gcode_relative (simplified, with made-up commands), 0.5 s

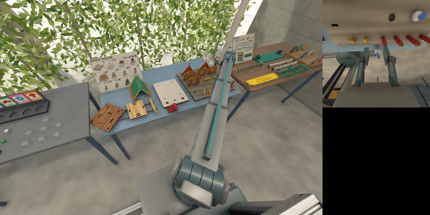R 641 -596 126, 0 0 -100, 0 -100 0, 36. Base. Camera 25 144 832, 58 -21 -79, -34 -94 0

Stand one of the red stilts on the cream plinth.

G91 G1 X-5.5 Y-18.1 Z-2.3
